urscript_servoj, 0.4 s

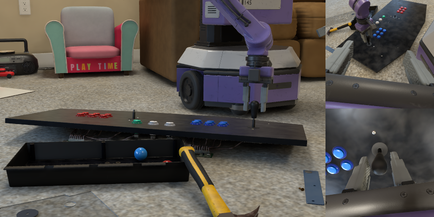R joints 107 41 34 98 74 53 -92, 501 -290 112, 10 -9 -99, 73 68 1, 40. L joints 132 37 19 115 57 -56 36, 429 64 340, -7 -94 -32, -93 18 -33, 94. Torso joints 96. Camera 1527 -1069 389, -89 41 -22, 42 91 -1
servoj([1.8610, 0.7201, 0.5965, 1.7171, 1.2966, 0.9208, -1.6037]) # right
rq_move(146) # right
servoj([2.2998, 0.6372, 0.3352, 2.0014, 1.0030, -0.9786, 0.6235]) # left
rq_move(0) # left
set_torso([0.096])

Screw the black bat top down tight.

servoj([1.9043, 0.6667, 0.5220, 1.7140, 1.3824, 0.8550, -2.6621]) # right
